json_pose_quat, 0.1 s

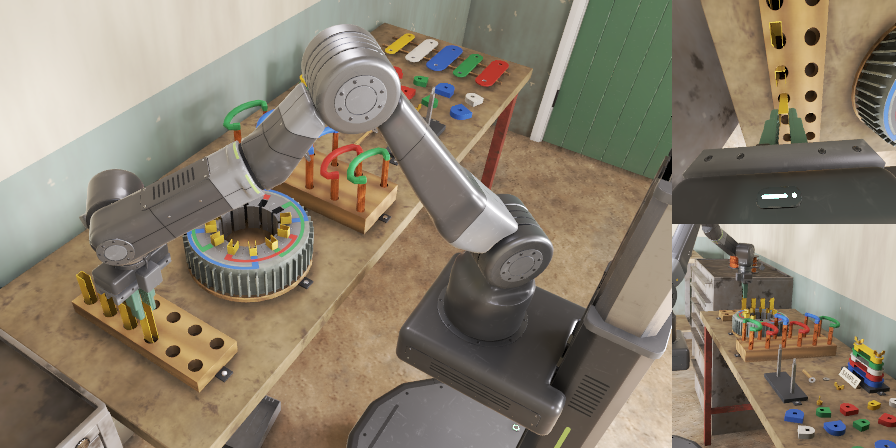R 512 391 112, 0 0 -100, 0 -100 0, 13. Base. Camera -65 776 891, 37 -64 -67, -84 -54 5
{"arm": {"position": [0.512, 0.391, 0.112], "rotation": [0.001, 1.000, 0.002, 0.001], "gripper": 0.013}, "base": [0.000, 0.000, 0.000]}

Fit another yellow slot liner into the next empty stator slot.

{"arm": {"position": [0.512, 0.381, 0.160], "rotation": [0.003, 1.000, -0.022, -0.001], "gripper": 0.010}}
